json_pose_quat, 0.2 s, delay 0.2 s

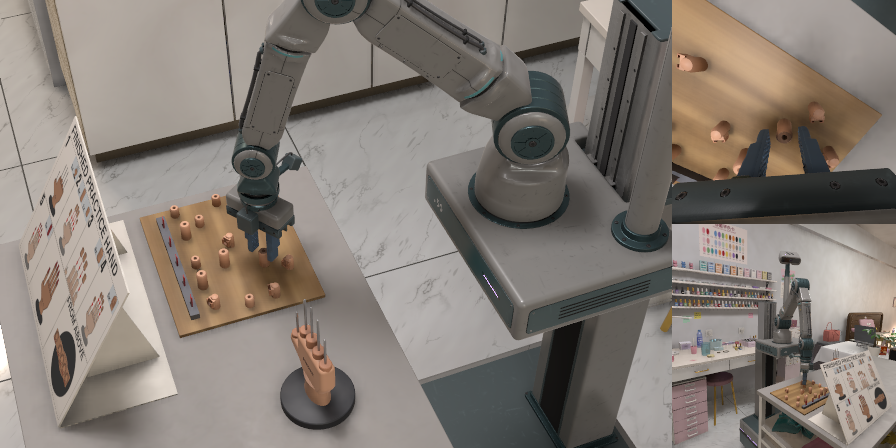R 455 -168 50, 1 0 -100, -58 82 0, 31. Base. Camera 796 1143 1470, -24 -66 -71, -93 35 -1
{"arm": {"position": [0.455, -0.168, 0.050], "rotation": [0.005, -0.302, 0.953, 0.000], "gripper": 0.031}, "base": [0.000, 0.000, 0.000]}

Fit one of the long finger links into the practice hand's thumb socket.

{"arm": {"position": [0.455, -0.168, 0.036]}}
